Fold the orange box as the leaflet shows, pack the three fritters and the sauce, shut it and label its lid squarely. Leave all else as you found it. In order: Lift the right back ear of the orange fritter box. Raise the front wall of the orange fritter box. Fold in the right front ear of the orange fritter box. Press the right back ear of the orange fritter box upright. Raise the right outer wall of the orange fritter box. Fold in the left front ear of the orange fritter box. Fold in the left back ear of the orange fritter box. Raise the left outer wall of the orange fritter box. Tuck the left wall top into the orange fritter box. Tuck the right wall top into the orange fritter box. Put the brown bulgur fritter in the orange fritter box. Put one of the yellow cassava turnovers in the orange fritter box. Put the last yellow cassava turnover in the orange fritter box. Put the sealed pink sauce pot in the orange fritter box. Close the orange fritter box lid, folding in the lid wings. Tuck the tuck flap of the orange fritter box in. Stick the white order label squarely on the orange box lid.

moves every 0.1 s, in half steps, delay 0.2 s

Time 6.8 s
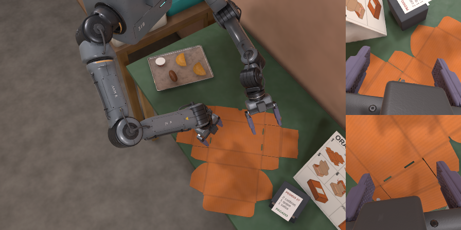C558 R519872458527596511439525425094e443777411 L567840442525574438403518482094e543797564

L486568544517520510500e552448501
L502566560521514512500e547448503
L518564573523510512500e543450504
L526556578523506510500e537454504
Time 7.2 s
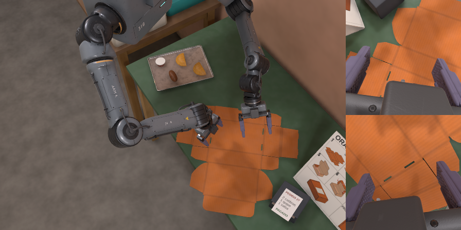C558 R519872458527596511439525425094e443777411 L562853447511580441401514500094e552789564

L533548583523502510500e533456507
L539538580523498510500e527460505
L538530574521496508500e523466504
L533522565517494506500e519470506
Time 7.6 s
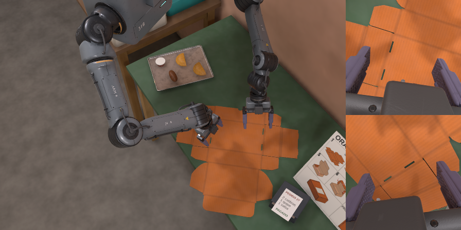C558 R519872458527596511439525425094e443777411 L569866466502591458400504506094e562776566

L530516555515494505500e513476505
L525510544510496503500e510482503
L515506527506498501500e506490503
L505502514504498502500e502496500
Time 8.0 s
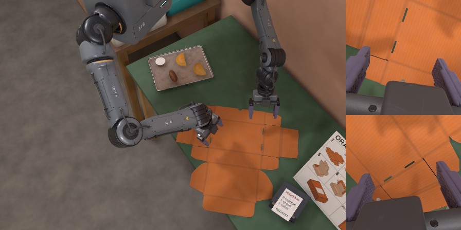C558 R519872458527596511439525425094e443777411 L575871479499595468400500502094e565772567

Le502498496
L500500498
hold
hold
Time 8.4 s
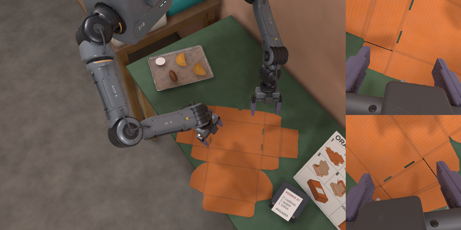C558 R519872458527596511439525425094e443777411 L577871483499596471400499500094e566770567

R500504500 L500504500
R500516500e500516500 L500516500e500516500
R500532500e500532500 L498532500e500532500
R498538500e500538500 L498538500e500540502
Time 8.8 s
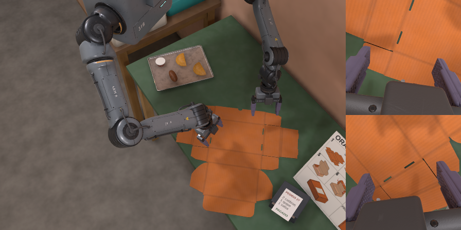C558 R519872458527596511439525425094e443777411 L578872482499596471400499500094e566770567

R500528500e500532500 L500528500e500532502
R502514500 L502514500
hold
R500500500
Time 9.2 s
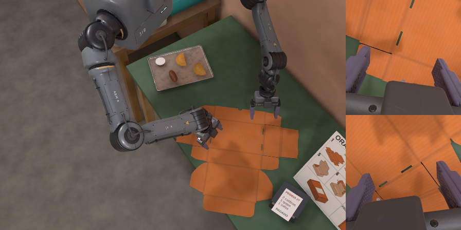C558 R519879458527596511439525425094e443785411 L577879483498596471400499500094e566778567

L498502500
hold
R500502500500500500460 L500502500500500500460
R500518500500500500460 L502518500500500500460
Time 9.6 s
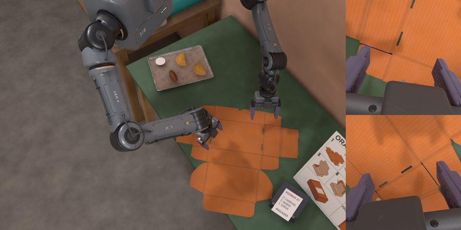C558 R519879458527596511439525425094e443785411 L577879482499596471400499500094e565778567

R500540500500500500460 L500540500500500500460
R500552500 L498552500
R502552498500500500460 L502552500500500498460
R502552498500500500460 L504552500500502498460
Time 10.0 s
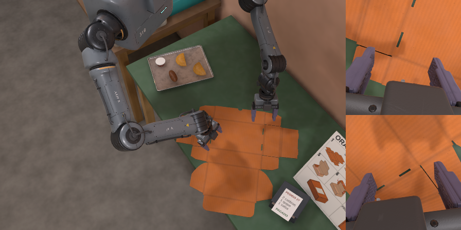C558 R519887458526596511439525425073e443788413 L577887482498596472400498501067e563782564

R500552500500500500460 L502552500500502500460
R500544500500500500460e509514513 L500544500500500500460
R500532500500500500460e509508509 L500532500500498500460
R502520498500500500464 L500520500
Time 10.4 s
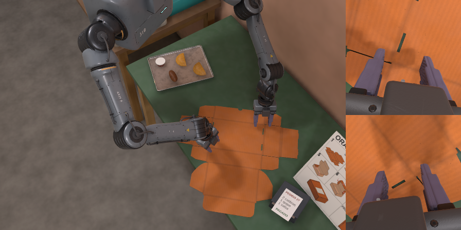C558 R519898458526596511439525425036e445793417 L578898482498596471400499501054e558787559

R500512500 L502512500500500498460
R500508500 L500510500500500500463
R498508500 L498508500500500500500
R491506507 L485508510
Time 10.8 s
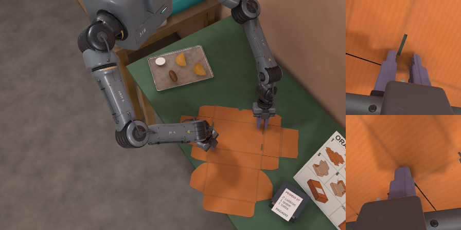C558 R520901458526596511439525425000e446794418 L578901482499596471400499501016e557789558

R479506512498498498500 L468508521500498502500
R464508520498492498500 L450508539500492504500
R454508525498486500500 L439508555501486506500e513504569
R454508519496482500500 L436508563501482508500
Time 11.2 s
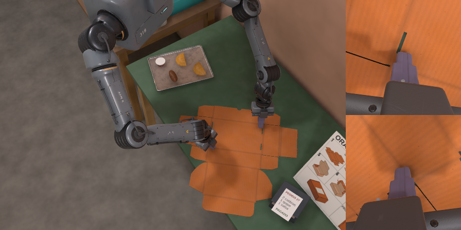C558 R518901459527596510440525424000e444794418 L575901484500596471400499499000e557789561

R459508512494478499500 L436508565501480510500
R468508505492476499500 L436508563501476510500
R474508501492474499500e501488492 L436508561503474510500
R482508498492472499500 L436508559503472510500
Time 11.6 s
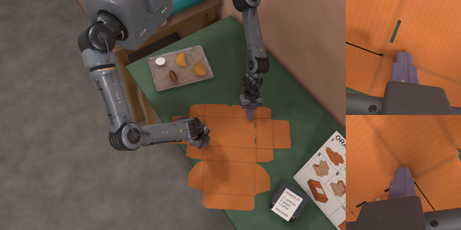C558 R511901462527596511452523415000e440793416 L563901496499596471401495485000e559790576

R487506493492470499500 L434508557501470512500
R497506490492468497500 L429508556501468514500e486510554
R505508487490466497500 L427508552501466514500e485510548
R516506482490466497500 L430510542501466512500e480514540
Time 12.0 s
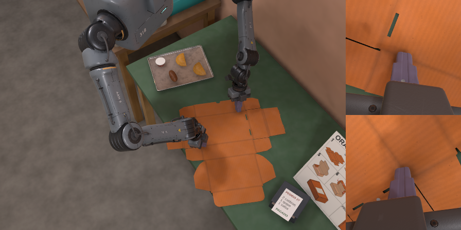C558 R509901461527596511476518405000e441790414 L549901509500596471409488461000e556793593

R526506479489464495500 L433510533501466514500e479516532
R534506476489464495500 L434508523501464514500
R538506478489464495500 L437508517501464514500
R544506479487464495500 L437508511501464514500
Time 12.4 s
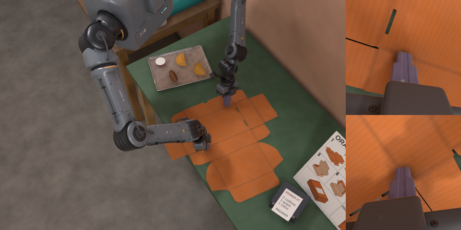C558 R514901457526596511502511401000e447787414 L537901516500596471424481438000e552795601

R544508481487464495500e546488515 L440508504501464514500
R539506488491470495500e540488514 L448510501501470512500
R529506493496478496500 L460508498499478508500
R515490494498504502500 L471500495484490502500
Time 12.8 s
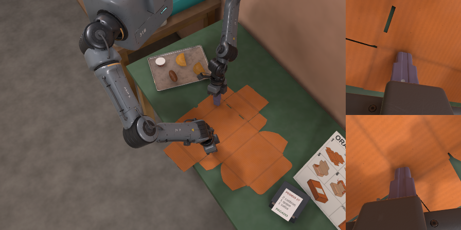C558 R522901454526596510526503403000e454785416 L527901517499596471442476422000e549799603

R503468494499532508500 L483488492465502496500
R491460489501544512500 L495480490455508493500
R485468475501548514500 L505478485451510489500
R482480462502548516500 L510482481451508489500
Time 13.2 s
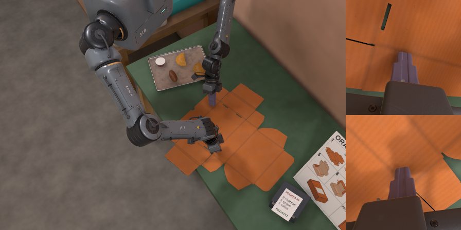C558 R524897452523597507516503401000e457784416 L522900515501590456446464424000e546799608

R477492456502546516500e493494493 L512490483453508489500
R473498451501548514500e491496493 L511500487463506490500
R472498449501548514500e489498493 L507510489475504493500
R472498449501546514500 L503514494488502497500
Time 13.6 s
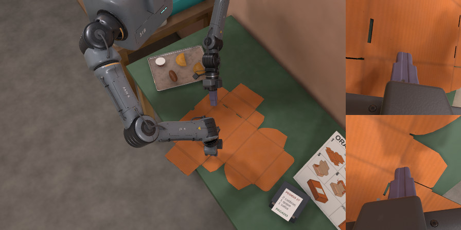C558 R519893442512599501474504403000e454782414 L524897512504567426437444446000e541799616

R473498451501546514500 L502514498
R478500458501540512500 L502514500
R483500470501528510500 L500516500e499506488
R490500483501516506500
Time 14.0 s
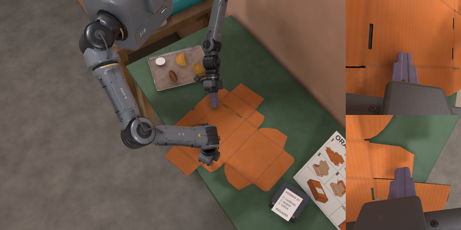C558 R513892432502600500443501418000e452783413 L525899510504563422436442450000e539801615

L498514502502500500500
hold
hold
R490524501500506500500
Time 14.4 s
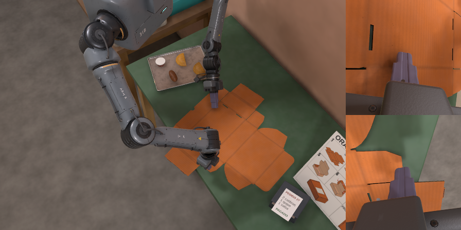C558 R512892429500600500437500422000e452783413 L525899510504562421436441451000e539801614

R484546502500512500500
R482546502500512500500
R488532499500510498500
R494520501
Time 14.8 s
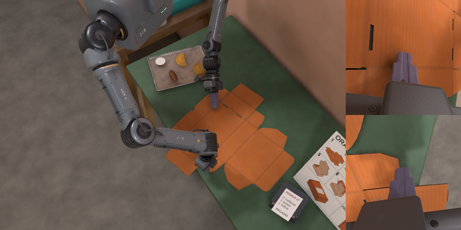C558 R510900430500600500432500427000e451787415 L525899510504562421436441451000e539802614

R500512502
R507504507
R510502515
R512498515
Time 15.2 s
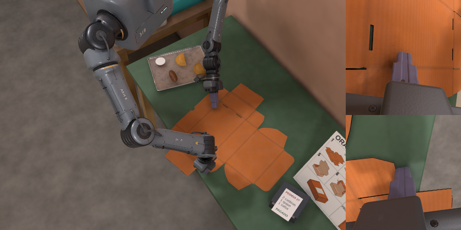C558 R509903430500600499430500428000e451788417 L525900510504562421436441451000e539801614

R510496517504498498500
R506490515509498493500
R504486516517500486500 L496514500
R506484517522500480500e457488472
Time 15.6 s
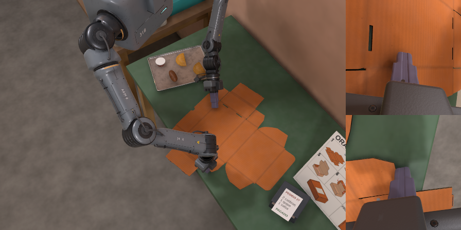C558 R511901430502600501430502428000e451788416 L525899511504562422436442450000e539801614

R506482519526498477500
R508480521528498475500
R508478523530498475500
R511478525530498475500
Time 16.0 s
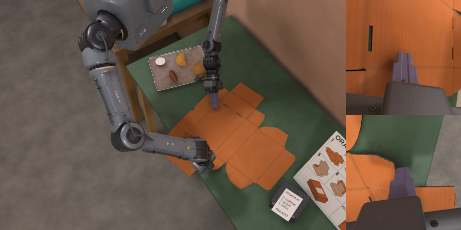C558 R512898431515598514432521430000e443786412 L525900511504562422436442450000e539801614

R513478527528498475500
R515478531526498477500
R515480533526498477500
R518484534526498477500
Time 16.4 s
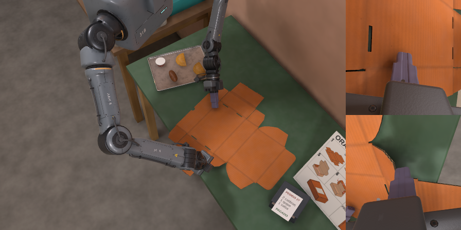C558 R514893433532589532438545436000e433785409 L525900511504562422436442450000e539801614

R516484520524500477500
R520486518520500480500
R522490520518500484500
R523494524513500489500
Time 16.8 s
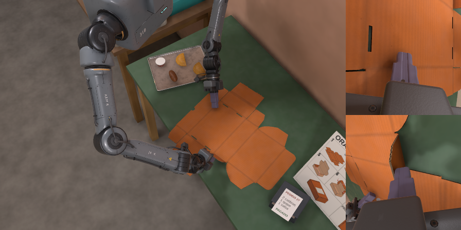C558 R518889440547574549449568447000e428789410 L525900511504562421436442450000e539801614

R516496518507500491540
R484492484505500493500
R454486448506500495500e464478482
R450496441e472478483
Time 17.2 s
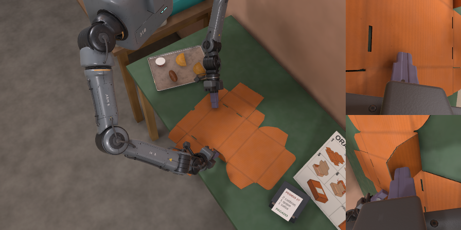C558 R521888442552566554454575452000e427790411 L525900511504562421436441451000e539802614

R466508459502500498500
R480510482
hold
hold
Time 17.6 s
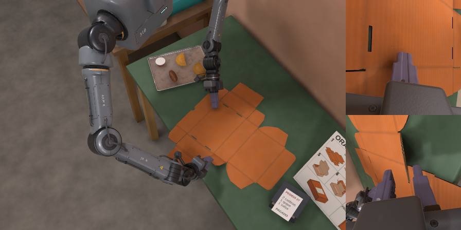C558 R513888433553564555456577453036e423788409 L525900511504562422436441450000e539801614

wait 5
R496502498
hold
hold
hold
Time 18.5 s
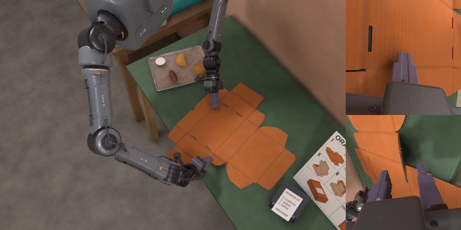C558 R513888433553564555456577453040e423788409 L525900511504562421436441450000e539801614

R522516518498498502492
R544532534496496504500
R539530530
R516520514498500502500
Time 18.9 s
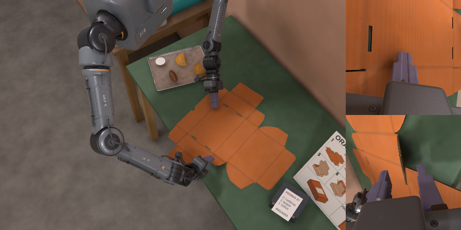C558 R518892437551566555455576452040e429791412 L525900511504562421436441450000e539802614

R502510504498500502500
R500502502498500502492
R500500500498500502500
R498500500498500502492
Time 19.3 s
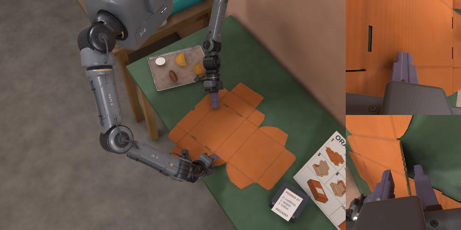C558 R520894439550567555455574451025e432793414 L525900511504562421436441450000e539801614

R500500500496500502500
R498500500496500502493
R496496502492498499500
R494492505486494497497
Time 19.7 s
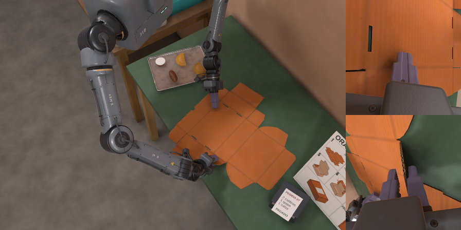C558 R521894439549569553453573450010e432792413 L525900511504562421436441450000e539801614

R491490511477492496500
R490488515471490493500
R484488516472486487500
R480492516476482482497e475486489
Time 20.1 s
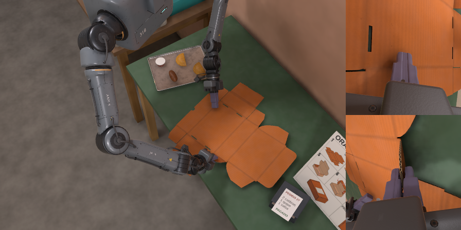C558 R520892441549574545457566439007e429790411 L525900511504562422436441450000e539801614

R477498512482480478500
R479502510485478475500
R479506510485476475500
R477506512485474475500
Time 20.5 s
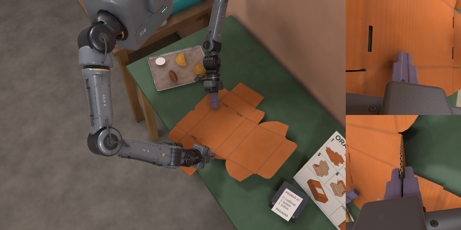C558 R517890443556573539474560424006e423788409 L525900511504562422436441450000e539801614

R477508510484474478500
R477510510482472480500
R483510506482468482500
R484512504484466484500
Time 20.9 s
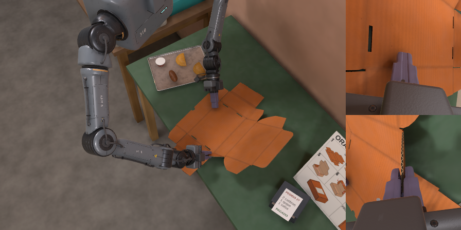C558 R514891444563567540497554416007e418789410 L525900511504562422436441450000e539801614

R488512501484466484500
R490510499482468484500
R492508497480470484500
R492508497478470486500
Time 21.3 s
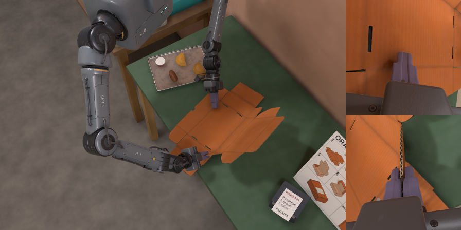C558 R512893445563562547523544413007e419789410 L525900511504562421436441450000e539801614

R494508499476470486500
R498508496476472486500
R498508496476474486500e523488492
R498506496476474486500e521488492
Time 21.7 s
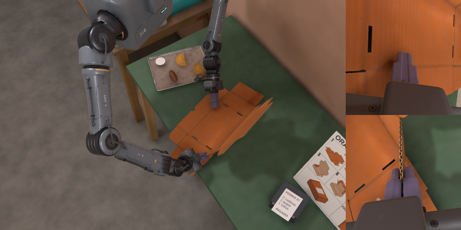C558 R511894444560561552547525415006e423789410 L526900510504562421436441450000e539801614

R498504498476474484500
R498504500478476480500
R496504502478480480500
R496504504476482480500
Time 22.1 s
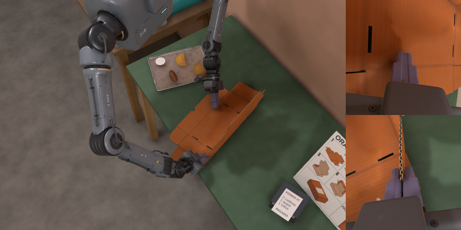C558 R511895443559561553564504423006e426788409 L526900510504562421436441450000e539802614

R496502504474484479500
R495502507474486479500
R495504509474486479500
R495504509474486481500
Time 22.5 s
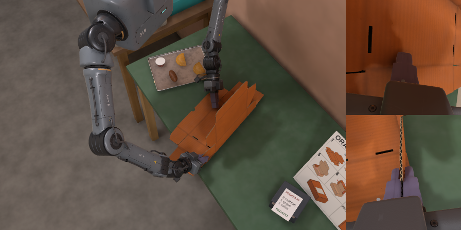C558 R511895442563559549570483431006e425788409 L526900510504562421436442450000e539802614

R495504511472488481500
R495504511472488483500
R493504513472488483500e504498500
R494502515470488483500
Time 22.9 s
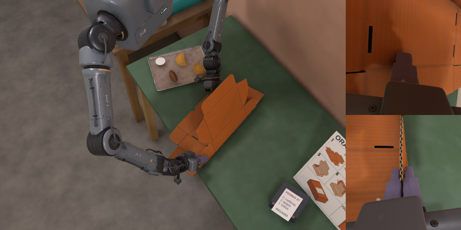C558 R510895442570557543570456444007e422789410 L526900510504562422436442450000e539802614

R495504515470486483500
R496504517470488485500
R496502519470490485500
R496504521470490485500
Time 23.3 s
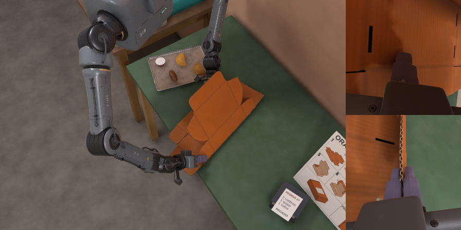C558 R510895442575555537566437460006e422789410 L525900510504562422436442450000e539801614

R498504522470490483500
R498504522474492485500
R498504522485496492500
hold
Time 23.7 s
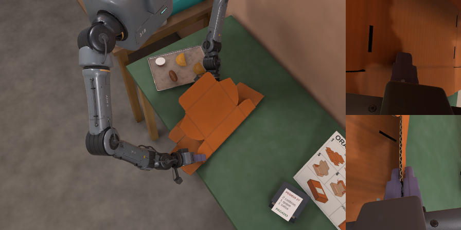C558 R509895442580552529558421480006e421791411 L525900511504562422436442450000e539801615

hold
R502504522
R502504522500498502500
hold
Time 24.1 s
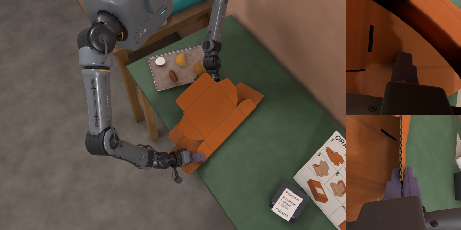C558 R508895442582551528556419484006e421792412 L525900511504562422436442450000e539801615

hold
R502504520513502511500
R504502520526504517500
R506500517530506519500
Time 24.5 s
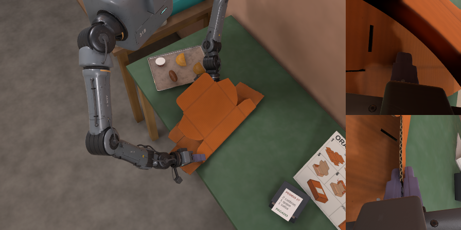C558 R508895442581551528557420483006e421792412 L525900511504562422436442450000e539801615

R506500517530506521500
R506502515530508521500
R508500515530508519500e516494496
R507500513530510519500
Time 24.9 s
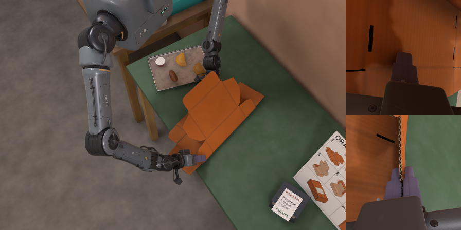C558 R509896442574556536567436462006e421789410 L525900511504562422436442450000e539801615

R507500513530510521500
R505500512528510521500
R505500512526510521500
R503500510526510521500
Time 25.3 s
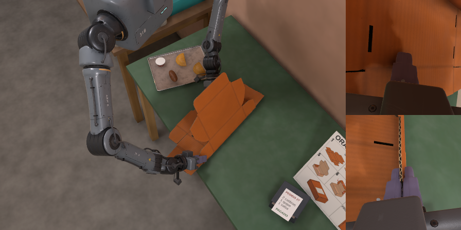C558 R509896442569558543571456445006e423788409 L525900511504562422436442450000e539801615

R503500510527512523534
R503500508527512523500
R503500506527512523500
R500498504522514522500
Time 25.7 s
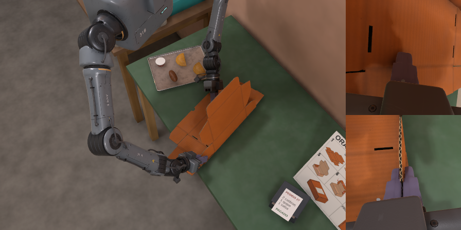C558 R510896442565560547571476434006e424788409 L526900511504562422436442450000e539801614

R498498498520516522500
R498500498521514524500
R502500496523508524500
R503498494524504522500
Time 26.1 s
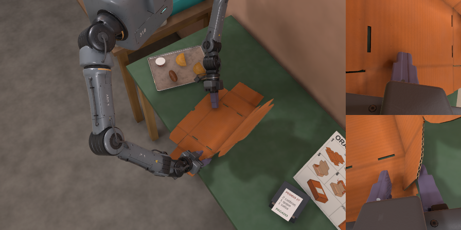C558 R511895443560562551565500424040e425788409 L526900511504562421436442450000e539802614

R504498496524502518500
R502498496515502510500
R496496496506500503492
R477482488e486476483
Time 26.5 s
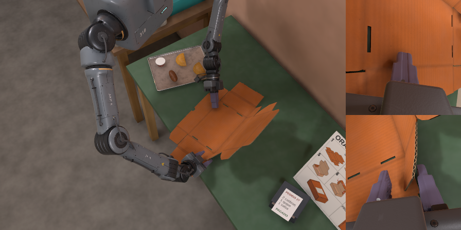C558 R512895443552560561561524424040e430788410 L526900511504562421436441450000e539802614

R456466484496498502500e465458470 L494510501
R448468505487496509492e459454470 L494496501
R448478540477494514492e467456475 L494482497506502501500
R451486566474492517492 L502486478517504504500
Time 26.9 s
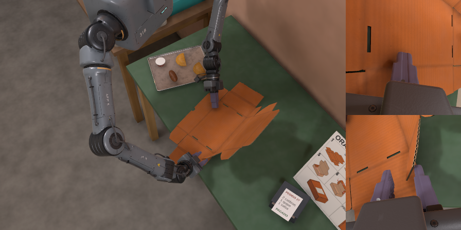C558 R504889441549564559561523424028e424781405 L525899510504562422436442450000e539801615

R456490575474490517492 L511496455529506507500
R462496576474490517492 L512502442533508507500
R468504578474492517493 L510504445535508506500
R475512585474492519495e549518511 L511506449537508508500
